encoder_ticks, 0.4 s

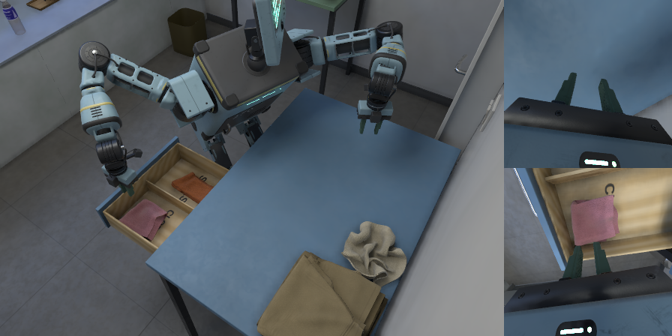R joints 85 145 -81 133 -75 57 -129, 136 -561 843, 1 -1 -100, 91 42 1, 21. L joints 147 56 -102 114 105 -91 18, 468 267 931, 1 -1 -100, 63 78 0, 41. Torso joints 307. Base. Camera 1080 -635 1962, -53 34 -77, 56 83 -3
3010,3703,1122,3560,1191,2702,577,21,3722,2685,893,3350,3242,1008,2256,41,307,0,0,2048

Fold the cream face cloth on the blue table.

3211,3687,1269,3605,1189,2933,698,34,3724,2684,894,3348,3243,1006,2256,41,306,0,0,2048
